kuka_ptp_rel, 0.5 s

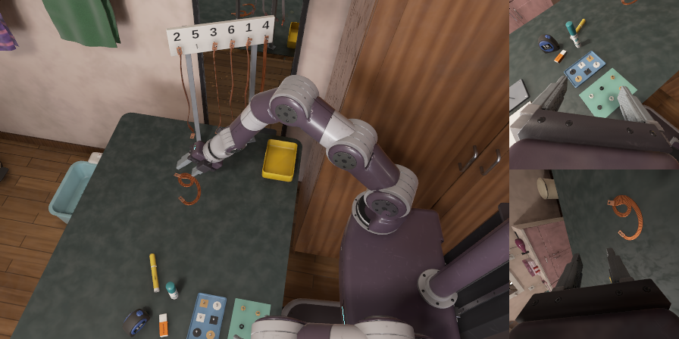R joints 22 52 3 99 -49 -18 -61, 603 -354 193, 65 -2 -76, -76 -4 -65, 46. L joints 1 38 50 124 -27 -77 138, 351 95 132, 64 -43 -64, -73 -61 -32, 94. Torso joints 784. Camera 377 301 1181, 1 -56 -83, -100 -9 4

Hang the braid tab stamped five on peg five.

R: PTP_REL {A1 -3.43, A2 8.33, A3 -3.48, A4 -6.26, A5 -15.94, A6 10.55, A7 0.70}
